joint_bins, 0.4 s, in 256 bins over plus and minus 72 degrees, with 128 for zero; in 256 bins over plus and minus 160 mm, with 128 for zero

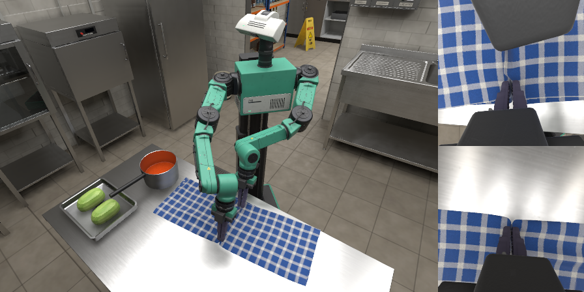R joints 82 29 -104 31 -88 63 -139, 620 -295 16, 21 -15 -97, -59 -81 0, 2. L joints 67 -18 -89 56 57 -72 41, 484 -192 16, 21 -16 -96, -59 -81 0, 5. Torso joints 836. Camera 1131 -335 831, -79 8 -61, 13 99 -4

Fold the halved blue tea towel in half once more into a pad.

128 128 128 128 128 128 128 0 128 127 128 127 128 128 128 0 128
